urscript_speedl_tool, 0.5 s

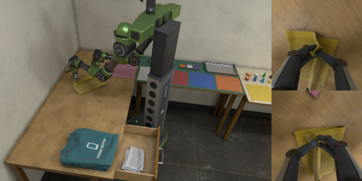R -317 1286 1735, 12 98 -16, 57 -20 -80, 0, tips 0 -6 141, 12 11 146, -12 11 146. L -503 1287 1616, 12 98 -16, -57 20 80, 0, tips 0 5 141, 12 -7 145, -12 -5 144. Base. Camera 2113, 3 65 76, 100 -5 0

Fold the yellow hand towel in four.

speedl(in_tool([0.000, -0.033, 0.049, -0.12, -0.01, 0.00]), a=5) # right
rq_move(255) # right
set_thumb([0.000, 0.000, 0.000]) # right
set_index([0.000, 0.000, 0.000]) # right
set_middle([0.000, 0.000, 0.000]) # right
speedl(in_tool([0.000, 0.033, 0.050, 0.11, 0.00, 0.00]), a=5) # left
rq_move(255) # left
set_thumb([0.000, 0.000, 0.000]) # left
set_index([0.000, 0.000, 0.000]) # left
set_middle([0.000, 0.000, 0.000]) # left
set_base([0.000, 0.000, 0.000])
